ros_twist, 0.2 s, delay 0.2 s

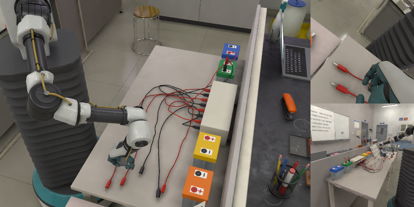R 211 -559 62, 14 -7 -99, -76 64 -16, 11, tips 18 29 106, 18 65 108, 6 44 74, -10 40 66, -22 39 60. Base. Camera 108 -1250 1019, 23 70 -67, 95 -31 0

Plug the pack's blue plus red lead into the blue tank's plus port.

twist: {linear: {x: -0.066, y: 0.002, z: -0.080}, angular: {x: 0.07, y: 0.16, z: 0.09}}
gripper: {position: 0.011}
thumb: {thumb_x: 0.000, thumb_y: 0.000, thumb_z: 0.000}
index: {index_x: 0.000, index_y: 0.000, index_z: 0.000}
middle: {middle_x: 0.000, middle_y: 0.000, middle_z: 0.000}
ring: {ring_x: 0.000, ring_y: 0.000, ring_z: 0.000}
little: {little_x: 0.000, little_y: 0.000, little_z: 0.000}
cmd_vel: {linear: {x: 0.000, y: 0.000}, angular: {z: 0.00}}
